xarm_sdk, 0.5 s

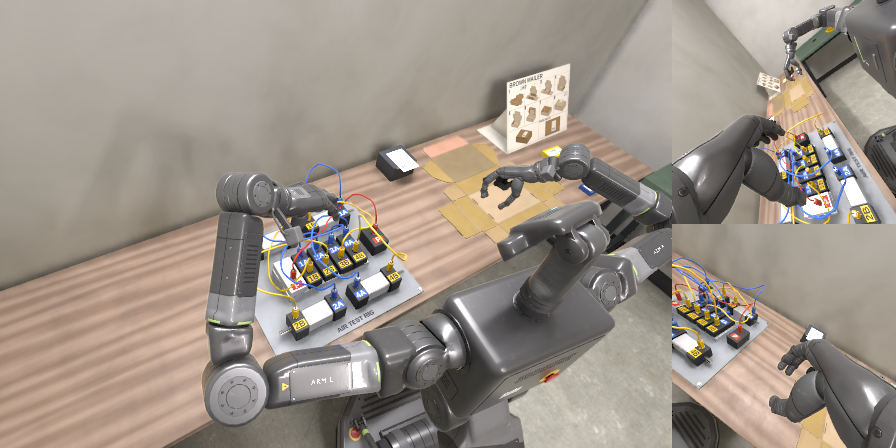R 368 -252 1083, -10 29 -95, 94 33 1, 40, tips 15 19 124, 24 74 125, 6 74 125, -10 40 66, -21 39 59. L 315 321 1221, 6 -18 -98, -30 93 -19, 90, tips 15 6 124, 21 -99 126, 4 -99 125, -13 -100 121, -28 -98 105. Base. Camera -169 534 1863, 57 -31 -76, -37 -92 10
right.set_servo_cartesian([367.8, -252.0, 1083.1, 179.6, -17.9, 109.7])
right.set_gripper_position(354)
right.move_thumb(15.0, 19.2, 124.0)
right.move_index(23.8, 74.2, 124.9)
right.move_middle(6.0, 74.1, 124.9)
right.move_ring(-9.7, 40.2, 66.1)
right.move_little(-21.5, 38.7, 59.4)
left.set_servo_cartesian([315.4, 321.0, 1220.6, -168.8, 0.2, -162.3])
left.set_gripper_position(796)
left.move_thumb(15.0, 5.7, 124.2)
left.move_index(21.2, -99.1, 125.7)
left.move_middle(3.9, -99.3, 125.0)
left.move_ring(-12.6, -99.7, 121.4)
left.move_little(-27.7, -98.4, 105.5)
base.move(0.0, 0.0, 0.0)

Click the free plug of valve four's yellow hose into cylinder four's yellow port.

right.set_servo_cartesian([369.1, -251.9, 1081.9, 179.6, -17.9, 109.7])
right.move_thumb(15.1, 20.0, 124.0)
right.move_index(23.7, 74.5, 124.8)
right.move_middle(6.2, 74.3, 124.7)
right.move_ring(-9.8, 40.3, 65.8)
right.move_little(-21.3, 38.6, 59.3)
left.set_servo_cartesian([315.9, 321.3, 1220.0, -168.8, 0.2, -162.3])
left.set_gripper_position(794)
left.move_thumb(15.1, 5.4, 124.4)
left.move_index(21.2, -99.1, 125.6)
left.move_middle(3.9, -99.4, 125.0)
left.move_ring(-12.6, -100.0, 121.5)
left.move_little(-27.9, -99.4, 104.9)
base.move(0.0, -0.1, 0.0)
